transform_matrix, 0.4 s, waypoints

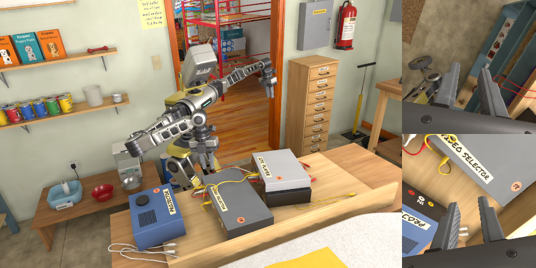R 344 -413 264, 15 -9 -99, 96 26 12, 25. L 341 404 272, 16 5 -99, 88 -46 12, 25. Base. Camera 841 -1186 897, -49 74 -47, 86 51 -10
right matrix: -0.243 0.959 0.148 0.344 0.962 0.258 -0.086 -0.413 -0.120 0.122 -0.985 0.264; gripper: 0.025
left matrix: 0.443 0.882 0.161 0.341 0.889 -0.456 0.052 0.404 0.119 0.120 -0.986 0.272; gripper: 0.025
base: 0.000 0.000 0.000

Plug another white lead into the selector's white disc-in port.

right matrix: 0.376 0.924 0.072 0.337 0.920 -0.362 -0.152 -0.454 -0.114 0.123 -0.986 0.239
left matrix: 0.436 0.886 0.156 0.341 0.893 -0.447 0.046 0.404 0.111 0.119 -0.987 0.273
